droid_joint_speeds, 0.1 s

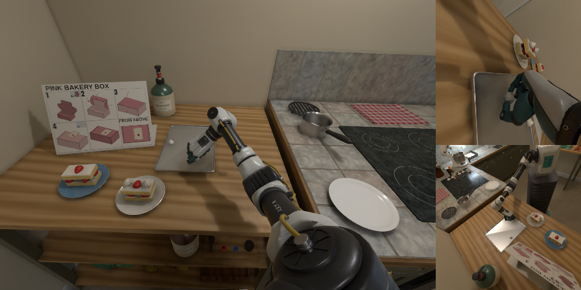R joints 40 38 66 75 -95 -106, 551 -419 877, 41 4 -91, -3 100 3, 14, tips 17 26 107, 18 64 108, 6 44 70, -10 41 63, -22 40 56. Torso joints 335. Base. Head -45 37. Camera 76 -66 1446, 54 -55 -64, -70 -71 3

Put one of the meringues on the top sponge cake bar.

[0.08, 0.03, 0.19, 0.03, -0.12, 0.24, 0.87, 0.000, 0.000, 0.000, 0.000, 0.000, 0.000, 0.000, 0.000, 0.000, 0.000, 0.000, 0.000, 0.000, 0.000, 0.000, 0.000, 0.000, 0.000, 0.00, 0.00, 0.00]
